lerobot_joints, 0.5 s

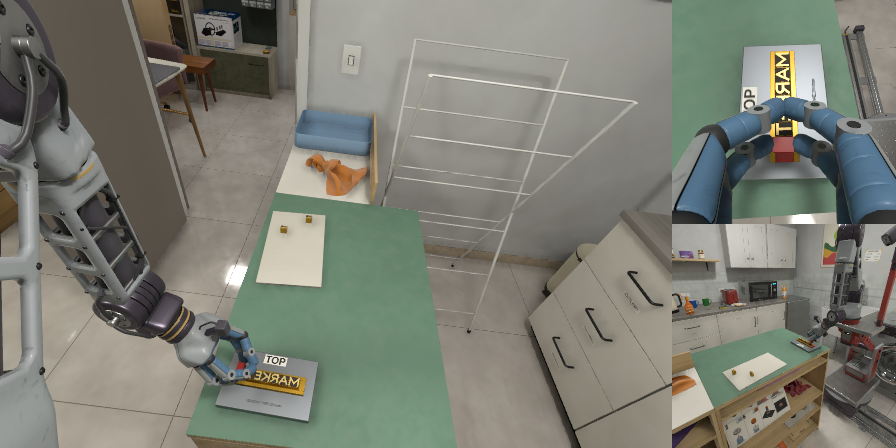R joints -17 40 139 110 -42 89, 557 -63 82, -2 -66 -75, -100 4 -1, 0, tips 18 -5 145, 18 6 145, -18 14 146, -18 -16 146. Torso joints 505. Base. Camera 298 -204 730, 74 0 -68, 9 -99 10
{"j1.pos": -17.2, "j2.pos": 39.8, "j3.pos": 139.1, "j4.pos": 110.4, "j5.pos": -41.9, "j6.pos": 88.9, "grip.pos": 0, "thumb_x.pos": 18.4, "thumb_y.pos": -5.0, "thumb_z.pos": 145.3, "index_x.pos": 18.4, "index_y.pos": 5.7, "index_z.pos": 145.5, "middle_x.pos": -18.4, "middle_y.pos": 14.2, "middle_z.pos": 145.9, "ring_x.pos": -18.4, "ring_y.pos": -16.3, "ring_z.pos": 146.0, "t1.pos": 504.9, "forward.pos": 0.0, "left.pos": 0.0, "turn_left.pos": 0.0}

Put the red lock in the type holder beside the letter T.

{"j1.pos": -15.8, "j2.pos": 42.4, "j3.pos": 135.8, "j4.pos": 115.5, "j5.pos": -42.4, "j6.pos": 78.9, "grip.pos": 0, "thumb_x.pos": 18.4, "thumb_y.pos": 5.8, "thumb_z.pos": 139.6, "index_x.pos": 18.4, "index_y.pos": -11.1, "index_z.pos": 136.7, "middle_x.pos": -18.4, "middle_y.pos": -4.2, "middle_z.pos": 138.0, "ring_x.pos": -18.4, "ring_y.pos": 2.3, "ring_z.pos": 138.1, "t1.pos": 504.9, "forward.pos": 0.0, "left.pos": 0.0, "turn_left.pos": 0.0}
